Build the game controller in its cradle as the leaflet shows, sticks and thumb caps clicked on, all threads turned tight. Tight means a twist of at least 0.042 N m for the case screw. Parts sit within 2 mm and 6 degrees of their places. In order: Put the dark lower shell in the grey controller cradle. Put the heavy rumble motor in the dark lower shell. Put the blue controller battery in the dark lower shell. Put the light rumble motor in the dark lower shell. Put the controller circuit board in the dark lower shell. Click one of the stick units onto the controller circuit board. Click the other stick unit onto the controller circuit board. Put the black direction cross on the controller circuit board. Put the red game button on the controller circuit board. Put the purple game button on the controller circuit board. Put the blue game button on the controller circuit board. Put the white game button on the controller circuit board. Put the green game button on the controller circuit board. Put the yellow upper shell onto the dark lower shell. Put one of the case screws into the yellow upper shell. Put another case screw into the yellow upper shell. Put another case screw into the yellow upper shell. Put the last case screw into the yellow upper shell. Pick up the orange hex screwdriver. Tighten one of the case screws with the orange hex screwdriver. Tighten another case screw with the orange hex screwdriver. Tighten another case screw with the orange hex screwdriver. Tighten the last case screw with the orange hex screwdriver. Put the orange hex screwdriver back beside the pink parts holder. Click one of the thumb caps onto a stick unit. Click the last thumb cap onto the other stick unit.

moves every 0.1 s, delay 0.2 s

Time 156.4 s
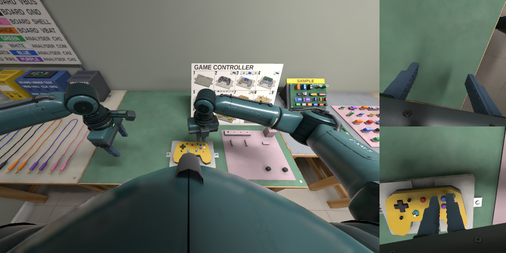C551 R513619329500600499599500516012e583569307 L435606312500600500500500400075e373546270 E500552

R548499524500489500500e529488488
R548500524500489500500
R545502523500491500500
R539505520500493500500
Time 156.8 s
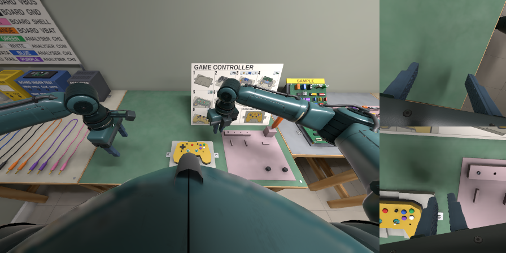C551 R533617339500600499595500531017e597563303 L435606312500600500500500400075e373546270 E500552

R523510512
R510514504500499499500
R502510501
hold
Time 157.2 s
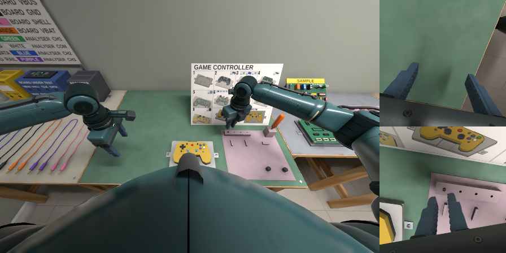C551 R547621347500600499592500539017e604561298 L435606312500600500500500400075e373546270 E500552

R500500500
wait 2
R500506500500500500495
R500512500
R500515500
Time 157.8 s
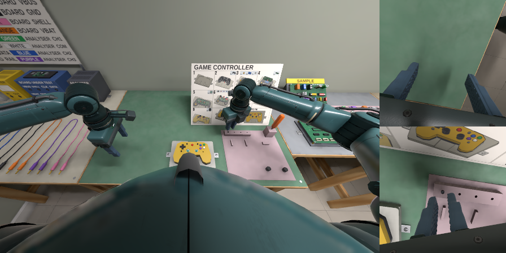C551 R547622347500600499592500539017e603562298 L435606312500600500500500400075e373546270 E500552

R500514500
R500512500
R500509500
hold
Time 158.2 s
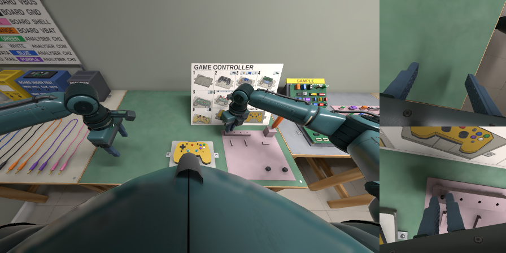C551 R547628347500600499592500539012e603564298 L435606312500600500500500400075e373546270 E500552

R500501500
R500500500500500500495
hold
hold
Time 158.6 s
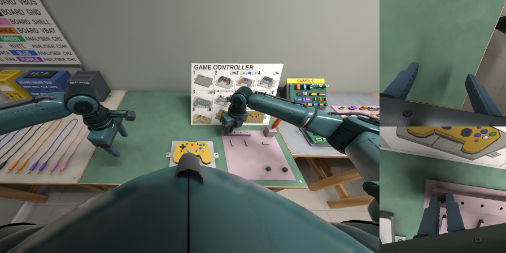C551 R547630347500600499592500539012e602565297 L435606312500600500500500400075e373546270 E500552

hold
R500500500500500500497
hold
hold
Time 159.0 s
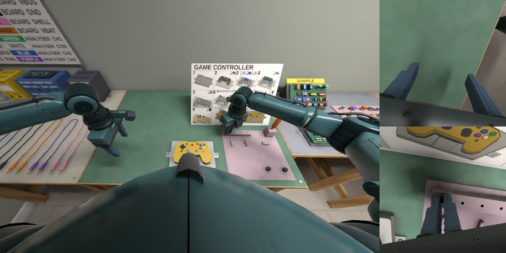C551 R547630347500600499592500539006e602565297 L435606312500600500500500400075e373546270 E500552

R500490500500500500507
R498480499
R490474492500501500500
R479474482500503500500e500491504
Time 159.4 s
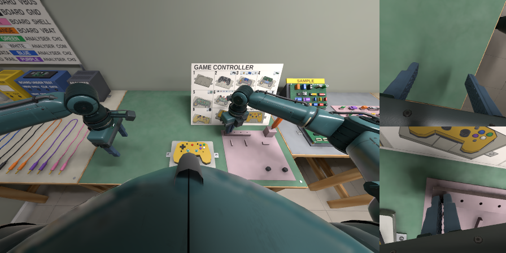C551 R547626347500600499592500539006e603564298 L435606312500600500500500400075e373546270 E500552

R468481472500507500500e495496506
R460492465500510500500
R456497462500511500500
R457498462499512500500
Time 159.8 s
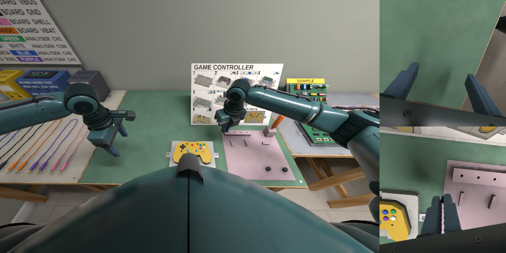C551 R537618337501600499595500531006e602561299 L435606312500600500500500400075e373546270 E500552

R459500464499510501500
R464502469500508501500
R477509479
R490514491
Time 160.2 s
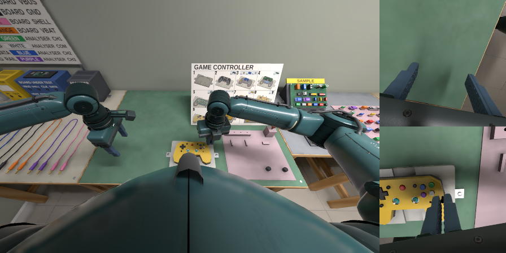C551 R519617321500600499599500517006e593567303 L435606312500600500500500400075e373546270 E500552

R497510498
hold
hold
hold
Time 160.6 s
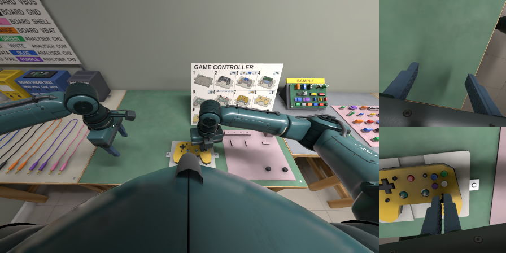C551 R514621317500600499599500514006e588571303 L435606312500600500500500400075e373546270 E500552

hold
R501502500
R500503500
R500504500
R500504500
R500504500
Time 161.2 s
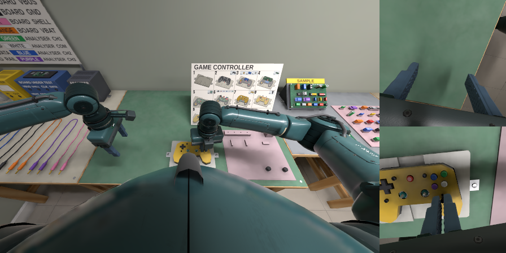C551 R514622317500600499599500514006e588571303 L435606312500600500500500400075e373546270 E500552

R500504500
hold
R500501500
hold
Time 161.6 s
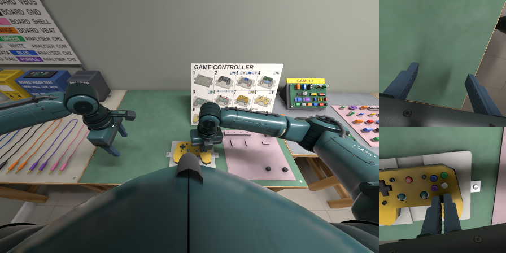C551 R514624317500600499599500514006e588572303 L435606312500600500500500400075e373546270 E500552

hold
R500501500
R500502500
R500503500
R500503500
R500502500
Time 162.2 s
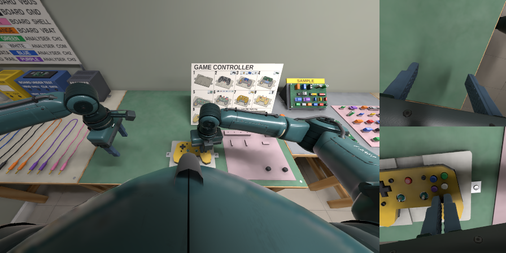C551 R514625317500600499599500514006e588572303 L435606312500600500500500400075e373546270 E500552

R500501500499500499510
R500500500499501499506
R500500500500500500500
hold
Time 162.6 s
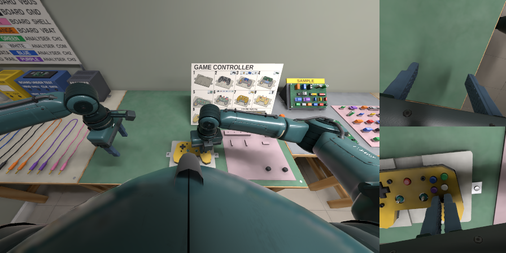C551 R514625317501600499599500514011e588572303 L435606312500600500500500400075e373546270 E500552

hold
hold
R501491500e502493503
R504481501
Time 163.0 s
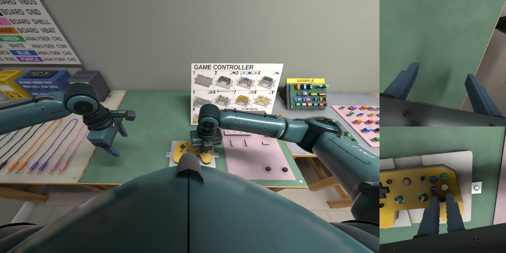C551 R514626317501600499599500514012e588572303 L435606312500600500500500400075e373546270 E500552

R516475506
R530475510500499500504
R541478515500497500500
R548482516500496500507
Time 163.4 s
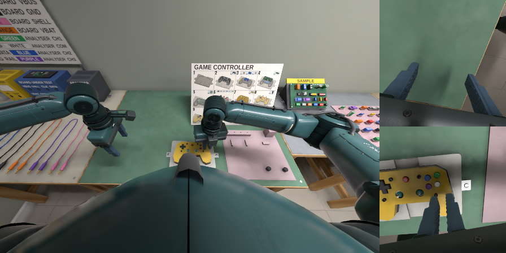C551 R519617318501600499599500514012e591568303 L435606312500600500500500400075e373546270 E500552

R550484517500496500500
R550484517500495500504
R550484517500495500500
R550484517500495499504
